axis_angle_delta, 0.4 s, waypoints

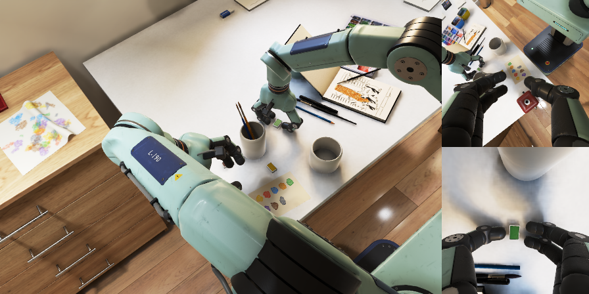R 688 -28 3, 0 0 -100, 96 29 0, 33, tips 0 -29 159, 15 27 160, -15 27 160. L 511 267 260, -15 -55 -82, -80 55 -23, 34, tips 0 29 177, 15 -27 178, -15 -27 178. Camera 165 466 975, 49 -26 -83, -60 -80 -10

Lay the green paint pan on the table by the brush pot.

right position: 0.0 0.0 0.0; rotation: 0.40 -0.92 0.01 0.1; gripper: 2.5; thumb: 0.0 0.3 0.0; index: 0.0 -0.5 0.0; middle: 0.0 -0.4 0.0
left position: 0.0 0.0 0.0; gripper: 3.4; thumb: 0.0 0.0 0.0; index: 0.0 0.0 0.0; middle: 0.0 0.0 0.0
